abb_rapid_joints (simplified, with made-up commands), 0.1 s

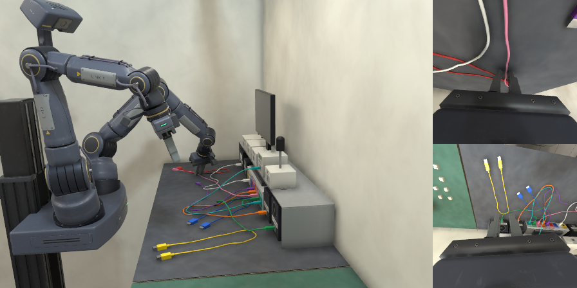R joints -104 17 -123 103 5 64 -34, 397 -308 273, 30 7 -95, -21 98 0, 20. L joints -19 52 -43 90 -20 54 120, 470 370 15, -22 45 -86, -90 -43 0, 14. Torso joints 455. Base. Camera 447 -1293 521, 7 97 -22, 100 -8 -4
T_ROB_R: MoveAbsJ [-104.0,16.8,-123.1,102.9,5.4,64.2,-34.1], v10, fine, tool0;
T_ROB_R: g_MoveTo 19.9;
T_ROB_L: MoveAbsJ [-19.5,52.3,-42.7,89.6,-20.2,53.9,119.6], v10, fine, tool0;
T_ROB_L: g_MoveTo 14.0;
Set_torso [454.5];
Set_base [0.0,0.0,0.0];

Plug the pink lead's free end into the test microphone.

T_ROB_L: MoveAbsJ [-19.4,52.4,-42.6,89.5,-20.2,53.9,119.6], v10, fine, tool0;
T_ROB_L: g_MoveTo 0.0;
Set_base [-0.1,0.0,0.0];
